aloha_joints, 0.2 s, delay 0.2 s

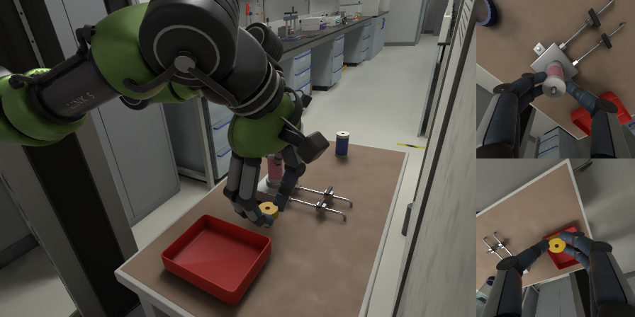R joints -24 32 78 32 -85 129, 609 83 177, 0 0 -100, -18 -98 0, 15, tips 0 -17 144, 12 14 146, -12 17 146. L joints 23 -6 117 34 -88 126, 449 308 108, 0 0 -100, 80 -60 0, 25, tips 0 21 145, 12 -21 147, -12 -22 147. Torso joints 730. Camera 797 -148 410, -63 62 -47, 73 68 -9
[0.394, -0.096, 2.034, 0.586, -1.536, 2.207, 0.20, 0.000, 0.021, 0.145, 0.012, -0.021, 0.147, -0.012, -0.022, 0.147, -0.425, 0.554, 1.356, 0.561, -1.481, 2.248, 0.12, 0.000, -0.017, 0.144, 0.012, 0.014, 0.146, -0.012, 0.017, 0.146, 0.730]

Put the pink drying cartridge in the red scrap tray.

[0.394, -0.085, 2.067, 0.586, -1.573, 2.231, 0.08, 0.000, 0.006, 0.140, 0.012, -0.008, 0.142, -0.012, -0.007, 0.142, -0.425, 0.554, 1.357, 0.561, -1.481, 2.248, 0.01, 0.000, -0.001, 0.138, 0.012, 0.002, 0.141, -0.012, 0.002, 0.140, 0.730]
